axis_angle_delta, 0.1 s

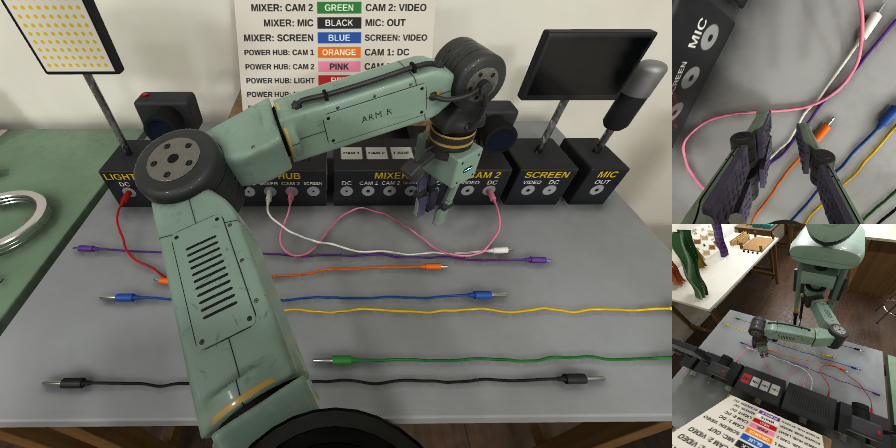R 670 -175 910, 3 -4 -100, -83 -56 0, 24. Base. Head 0 46. Camera 237 0 1322, 70 0 -72, 0 -100 0

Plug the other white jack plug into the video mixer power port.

position: -0.7 -5.3 0.0; rotation: -0.03 0.00 -1.00 8.4
base: 0.0 0.0 0.0
head: -0.1 -0.1
